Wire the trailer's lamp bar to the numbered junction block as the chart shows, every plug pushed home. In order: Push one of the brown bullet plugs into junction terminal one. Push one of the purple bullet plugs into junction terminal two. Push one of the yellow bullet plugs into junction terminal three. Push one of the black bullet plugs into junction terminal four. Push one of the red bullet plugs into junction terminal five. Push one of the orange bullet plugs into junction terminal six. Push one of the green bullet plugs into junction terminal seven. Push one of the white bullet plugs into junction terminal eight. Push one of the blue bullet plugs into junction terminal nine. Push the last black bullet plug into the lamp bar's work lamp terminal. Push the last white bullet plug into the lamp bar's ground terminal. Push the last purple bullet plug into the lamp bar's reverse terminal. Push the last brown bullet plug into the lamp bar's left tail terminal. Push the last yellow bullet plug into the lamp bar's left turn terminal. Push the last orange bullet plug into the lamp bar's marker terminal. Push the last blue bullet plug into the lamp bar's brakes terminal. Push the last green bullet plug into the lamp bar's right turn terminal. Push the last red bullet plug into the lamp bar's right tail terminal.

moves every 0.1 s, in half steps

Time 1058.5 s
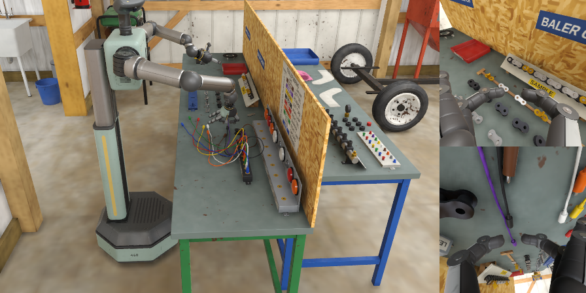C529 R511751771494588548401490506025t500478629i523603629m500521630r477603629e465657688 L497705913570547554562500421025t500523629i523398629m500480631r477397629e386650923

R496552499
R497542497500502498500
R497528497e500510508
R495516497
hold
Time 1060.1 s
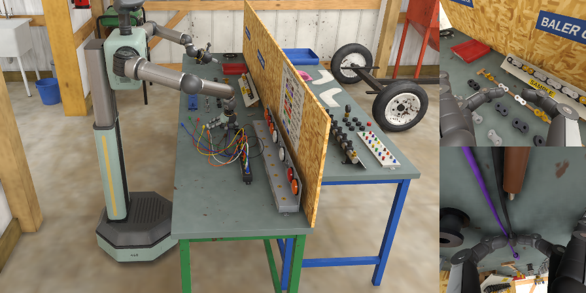C529 R511759772495588547401491507012t500483629i523604628m500513631r477603629e465661691 L497705913570547554562500421025t500523629i523398629m500480631r477397629e386650923

R496500499t500504500m500501500
R496494499
R496486499t500505500
R498476499t500505500
R498466499t500505500
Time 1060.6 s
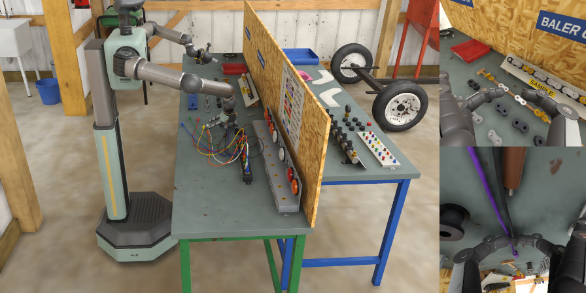C529 R511757772495588547401491507011t500486630i523603629m500515631r477603629e465660690 L497705914570547554562500421025t500523629i523398629m500480631r477397629e386650923

R500458498t500505499
R500452498t500505499
R498452499
R498468499t500504496m500491495r500499501
R498488499t500513489i500497503m500477485r500496503
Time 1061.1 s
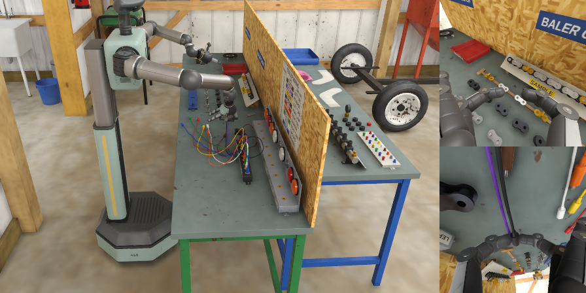C529 R511746772495588547401491507009t500489630i523603629m500516631r477603629e465655687 L497705913570547554562500421025t500523629i523398629m500480631r477397629e386650923

Rt500521482i500494505m500467473r500494505
Rt500523480i500492506m500466470r500494505
Ri500494505m500466471r500494505
Ri500494505r500494505
Ri500493505r500493505
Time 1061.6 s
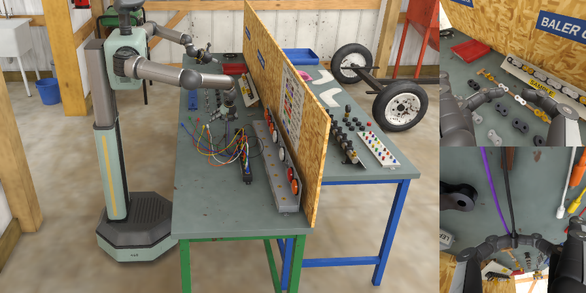C529 R511746772495588547401491507007t500490629i523595636m500514630r477594636e465655687 L497705913570547554562500421025t500523629i523398629m500480631r477397629e386650923

Rt500520484m500469476r500493505
Rt500517487i500494504m500473481r500493504
Rt500514490i500493504m500477486r500493504
Rt500511492m500481489
R497504497i500497502r500496502
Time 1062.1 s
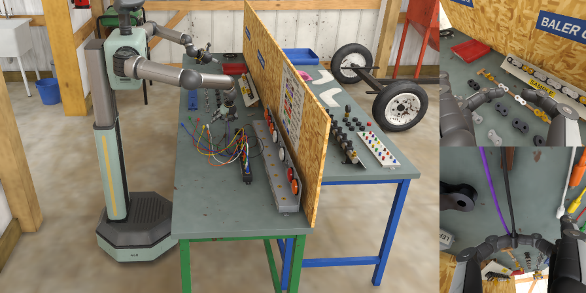C529 R511746772495588547401491507007t500489629i523584643m500514630r477584642e465655687 L497705913570547554562500421025t500523629i523398629m500480631r477397629e386650923

R497522497i500498501
R498540499
R498548499t500512492i500501499m500480488r500498501
R499544496t500513491i500500499m500479487r500498501
R497536497i500499500
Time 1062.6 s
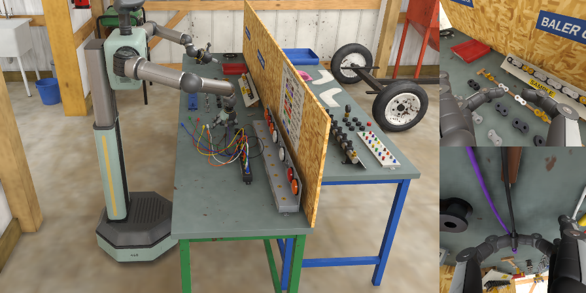C529 R511756772495588547401490507007t500489629i523583643m500514630r477581644e465660690 L497705914570547554562500421025t500523629i523398629m500480631r477397629e386650923

R498522499t500514490i500497501m500478486
Rt500515489i500494503m500476484r500499500
Rt500517487m500473480
Rt500519485m500470477r500499500
Rt500521482m500467473r500498501
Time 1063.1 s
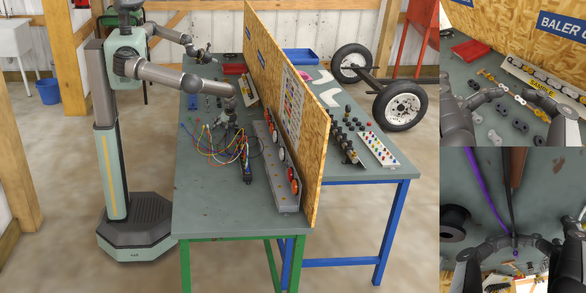C529 R512758772493588547401488507007t500490629i523586641m500514630r477579644e466661692 L497705913570547554562500421025t500523629i523398629m500480631r477397629e386650923

R493510497t500521483i500495503m500468474r500499500
Rt500512490i500501499m500477484r500507496
Rt500497498i500505497m500495496r500516490
Rt500489500i500509494m500506500r500522486
Rt500488500i500510493m500508501
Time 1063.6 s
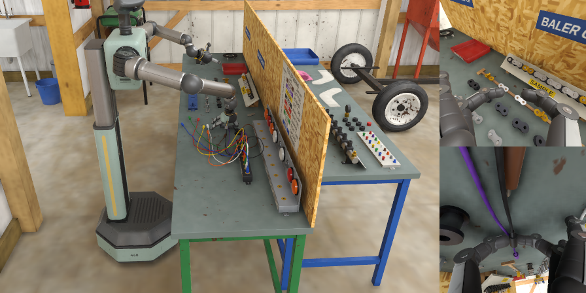C529 R511759772493588547401489507010t500485629i523592637m500514629r477592637e466662692 L497705913570547554562500421025t500523629i523398629m500480631r477397629e386650923

Rt500489500i500508494m500509502r500511492
Rt500494501i500508494m500504501
Rt500496501i500509493m500501500
Ri500504497
Ri500499500
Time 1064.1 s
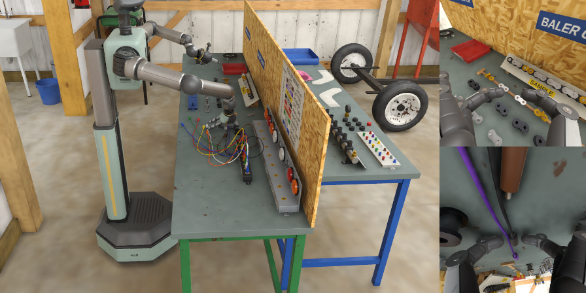C529 R511759772495588547401491507026t500477628i523605627m500521631r477603629e465662691 L497705913570547554562500421025t500523629i523398629m500480631r477397629e386650923

Ri500498502
hold
R499494496
R499476496
R498458499t500500501
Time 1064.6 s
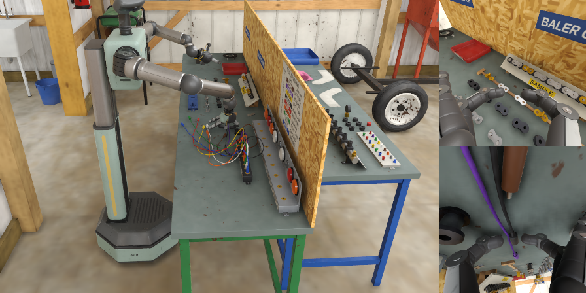C529 R511757772495588547401491507027t500476629i523603629m500521631r477603629e465661690 L498705913570547554562500421025t500523629i523398629m500480631r477397629e386650923

R495448497t500501500
R497448495t500502500
R497452497
R498466499
R500482498
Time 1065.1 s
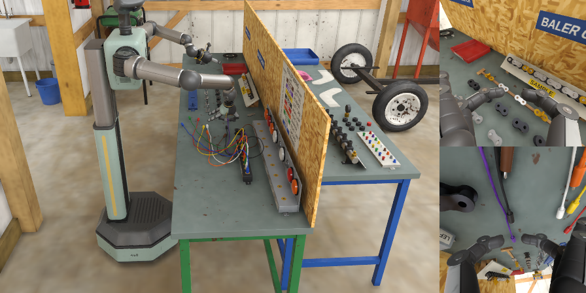C529 R511745771495588547401491507026t500478629i523603629m500521631r477603629e465655686 L497705913570547554562500421025t500523629i523398629m500480631r477397629e386650923

hold
R498498499
hold
R496504499e504494507
R494524499500496500500e506504515
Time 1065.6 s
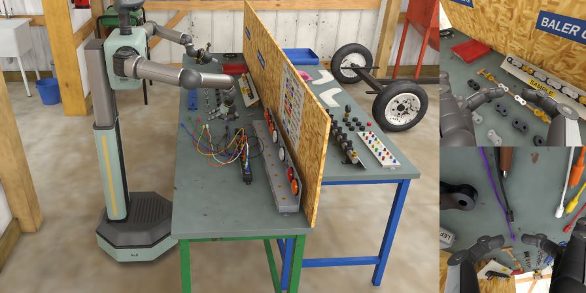C529 R511746771495588547401490506025t500478629i523603629m500521631r477603629e465654687 L497705913570547554562500421025t500523629i523398629m500480631r477397629e386649923

R492542500500492500500e505522519
R492550502500492500500e503530520
R496546499e505526519
R498536499500498500500
R498524499
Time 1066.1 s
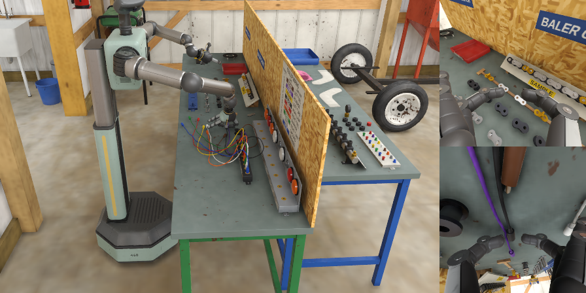C529 R510757772492588547401490501025t500478629i523603629m500521631r477603629e466659691 L498705913570547554562500421025t500523629i523398629m500480631r477397629e386650923

R495512497
R497502497
hold
hold
Rt500502500m500497500
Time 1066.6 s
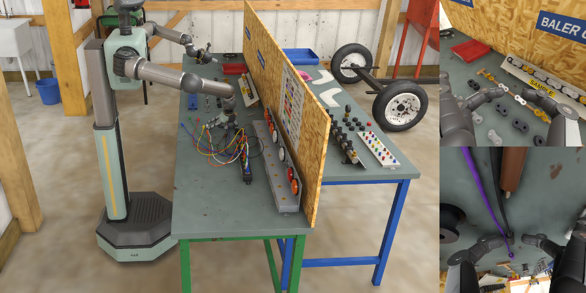C529 R510758772492588547400490502025t500478629i523603629m500521631r477603629e466661691 L497705913570547554562500421025t500523629i523398629m500480631r477397629e386650923

Rt500504500m500495500
Rt500504500m500495500
Rt500504500m500495500
Rt500504500m500495500
Rm500495500
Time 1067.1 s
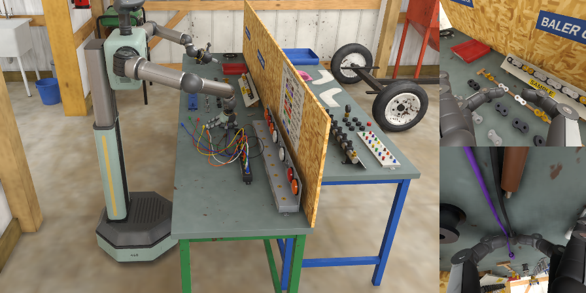C529 R510758772492588547400490502013t500483630i523603629m500514631r477603629e466660691 L497705913570547554562500421025t500523629i523398629m500480631r477397629e386650923

Rt500504500m500495500
Rt500504499m500495500
Rt500505499m500500499
Rt500505499m500500499
Rt500506499
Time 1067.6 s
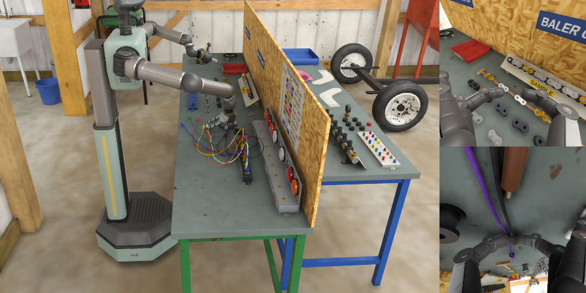C529 R510758772492588547400490502010t500486630i523603629m500513631r477603629e466660691 L497705913570547554562500421025t500523629i523398629m500480631r477397629e386650923

R498500499
Rt500506498
Rt500507494i500499501m500488493r500498501
Rt500515488i500496503m500475482r500496504
Rt500522480i500493506m500465469r500494505
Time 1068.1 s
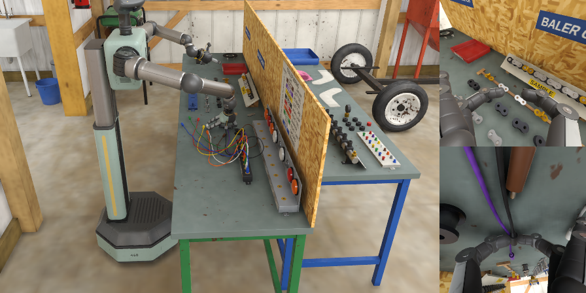C529 R510759772492588547400490502007t500488630i523600631m500514631r477600631e466661691 L497705913570547554562500421025t500523629i523398629m500480631r477397629e386650923

Rt500523480m500465469r500494505
Ri500494505r500494505
R500500498i500494505r500494505
Rt500524479i500493505m500465468r500493505
Ri500493505
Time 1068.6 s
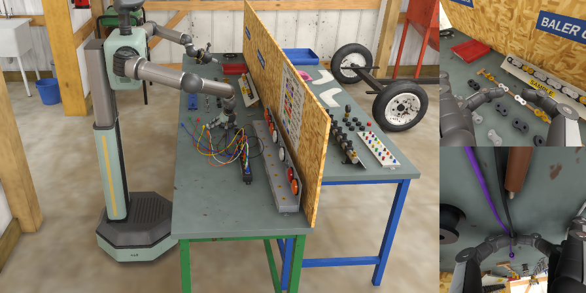C529 R510759772492588547401490502007t500488630i523598633m500513631r477591639e466661691 L497705913570547554562500421025t500523629i523398629m500480631r477397629e386650923

hold
Rm500464468r500496502
R500496498
R500490498r500496502
R500482498i500493505r500495503
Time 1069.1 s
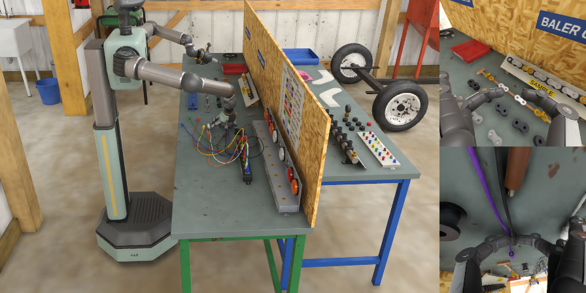C529 R510757772492588547401490502007t500488631i523594636m500513631r477585642e466660691 L497705913570547554562500421025t500523629i523398629m500480631r477397629e386650923

R498476499t500525478i500493504m500464467r500495503
R498466499i500493504
R498458499i500493504
R498450500i500493504
R498454499i500493504
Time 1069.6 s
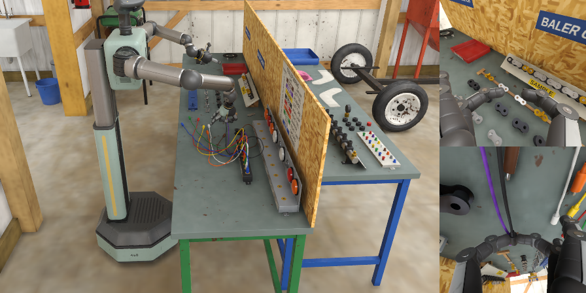C529 R510747772492588547400490502007t500488631i523583642m500513631r477581644e466655688 L497705913570547554562500421025t500523629i523398629m500480631r477397629e386650923

R498472499i500493503
R498490499
hold
hold
hold
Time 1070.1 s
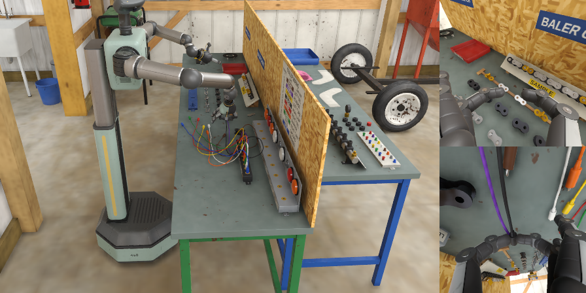C529 R510745772492588547400490502007t500488631i523577645m500513631r477581644e466653688 L497705913570547554562500421025t500523629i523398629m500480631r477397629e386650923

hold
R493480524
R488464554
R485468584
R481480601
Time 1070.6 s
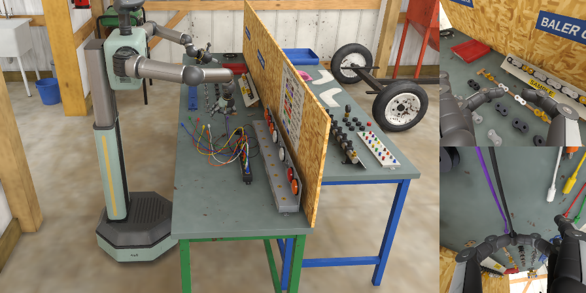C529 R508739786492588547401490501007t500488631i523577645m500513631r477581644e468652694 L497705913570547554562500421025t500523629i523398629m500480631r477397629e386650923

R479486610501496498500
R480486597501492494500e516494578
R485468569501486487500e508478553
R493446532504480483500e502464516
R497430488507476478500
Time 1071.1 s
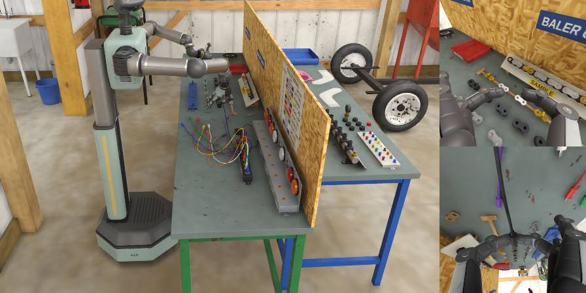C529 R504731805495588547401500489007t500488631i523577645m500513631r477581644e471648708 L497705914570547554562500421025t500523629i523398629m500480631r477397629e386649923

R502422454510474473500
R507420443512474471500
R505430443512478471500
R506434447511480469500
R508436445511482467500
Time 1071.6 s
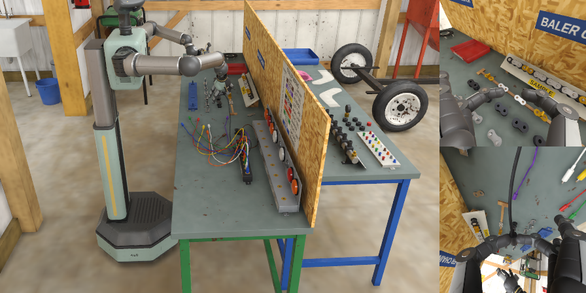C529 R507711791509582556410531470007t500488631i523577645m500513631r477581644e465638687 L497705913570547554562500421025t500523629i523398629m500480631r477397629e386650923

R508436439510484465500
R510438430508488465500
R513440417506494464500
R516446410504498464500
R518450403502502465500e432494420
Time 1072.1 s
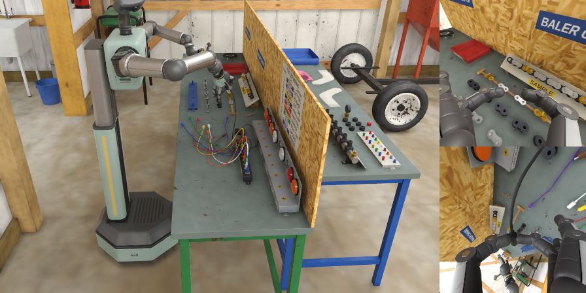C529 R511695769532572562428561467007t500488631i523577645m500513632r477581644e450635663 L497705913570547554562500421025t500523629i523398629m500480631r477397629e386650923

R521456398500506465500e426498423
R523464396498510466500
R524470394496512466500
R525476396493514469500
R528482391491516471500
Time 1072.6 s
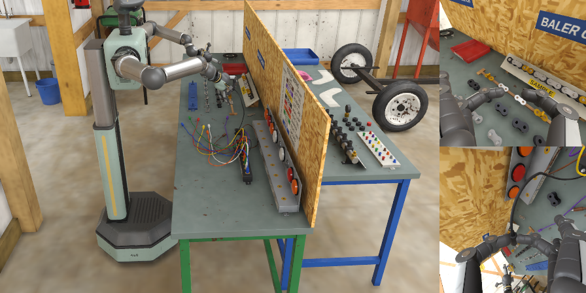C529 R519686741559560554447580470007t500488631i523577645m500513632r477581644e430637645 L497705913570547554562500421025t500523629i523398629m500480631r477397629e386650923

R528486391487518472500
R528490391483518473500
R528492393481518474500
R530498392478520476500
R530500392477520479500e471504488
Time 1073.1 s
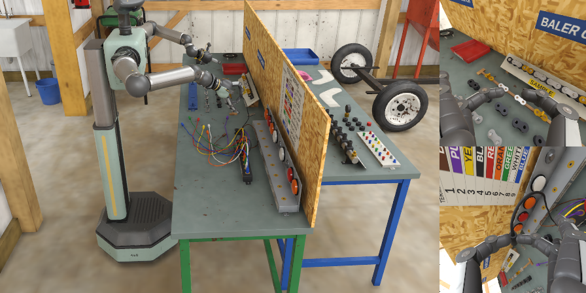C529 R528684711580550532461585464007t500488631i523577645m500513632r477581644e414642637 L497704913570547554562500421025t500523629i523398629m500480631r477397629e386650923

R533502396475520481500
R534504393471520482500
R533508398468520487500
R536510399467520489500
R537514405465520492500
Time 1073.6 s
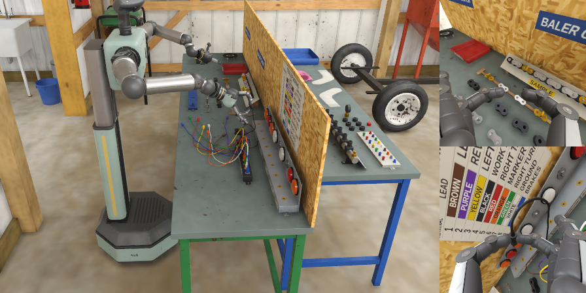C529 R539687682590544503464577447007t500488631i523578645m500513632r477581644e410644635 L497704913570547554562500421025t500523629i523398629m500480631r477397629e386650923

R539522411465518498500
R540524417465516500500
R539530431464514504500
R540538443463512507500e557494524
R538542462463510511500e563492532
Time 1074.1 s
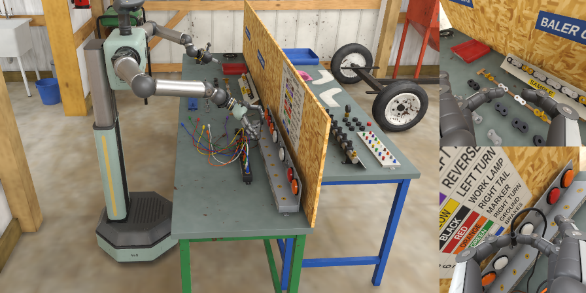C529 R550696662587543477454554429007t500488631i523578645m500513632r477581644e420644639 L497704913570547554562500421025t500523629i523398629m500480631r477397629e386650923

R536546479464508513500e572498536
R532552495463504517500e574498544
R531554503465502517500
R530558507464502515500
R529568508462500515500
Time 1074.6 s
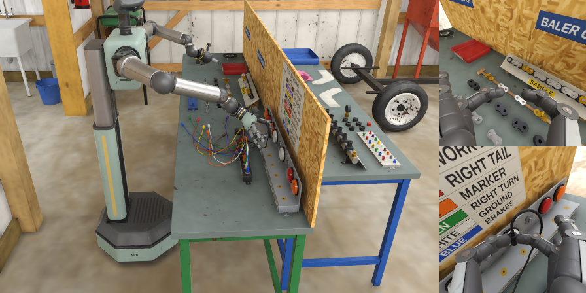C529 R560712660580544459446520418007t500488631i523578645m500513632r477581644e439644651 L497705913570547554562500421025t500523629i523398629m500480631r477397629e386650923

R529578508466498512500
R524586505471498507500
R513578503480498503500
R502562501489498498500
R498532500
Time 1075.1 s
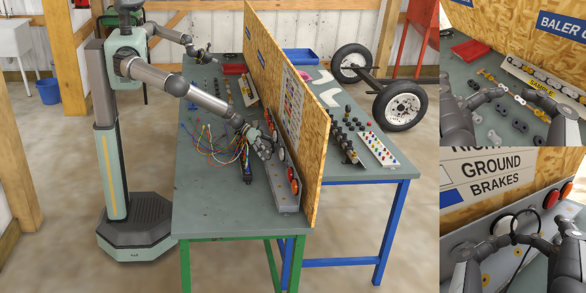C529 R564732661578539452447501415007t500488631i523578645m500513632r477581644e452653664 L498705913570547554562500421025t500523629i523398629m500480631r477397629e386650923

R496508499
hold
hold
hold
R501516496500500502500
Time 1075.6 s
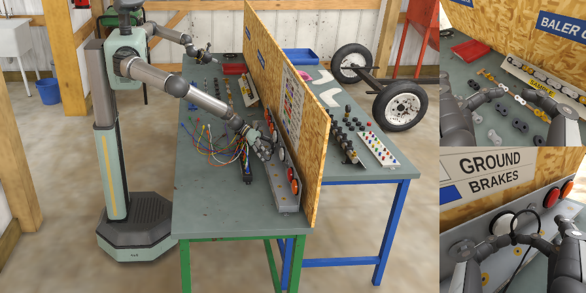C529 R564733661579539452447501415007t500488631i523578645m500513632r477581644e452654664 L497705913570547554562500421025t500523629i523398629m500480631r477397629e386650923

R502532491
R500540492502500501500
R500538492
R499530494
R498524499
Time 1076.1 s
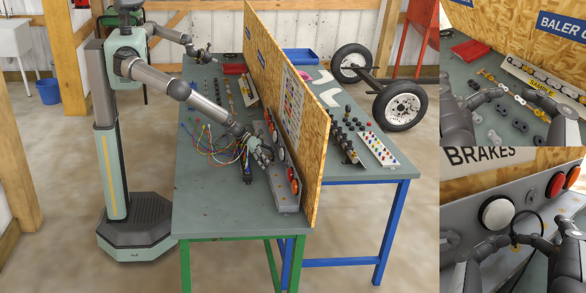C529 R565743659578541452447502415007t500488631i523578645m500513632r477581644e454659668 L497705913570547554562500421025t500523629i523398629m500480631r477397629e386650923

R498520499
R498514499
R498510499
R498506499
R498506499
